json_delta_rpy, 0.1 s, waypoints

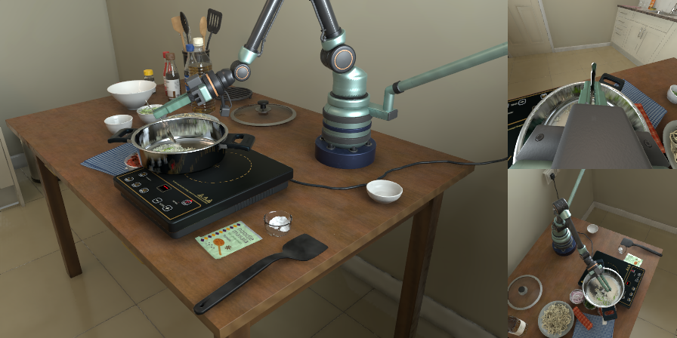R 465 -232 194, 83 -41 -38, -45 -89 0, 7. Camera 948 721 556, -57 -69 -45, -76 65 -3

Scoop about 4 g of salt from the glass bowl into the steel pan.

{"arm": {"position": {"x": 8.6, "y": 68.2, "z": 31.4}, "rotation": {"roll": -1.8, "pitch": -1.5, "yaw": 7.7}, "grip": 0.00}}
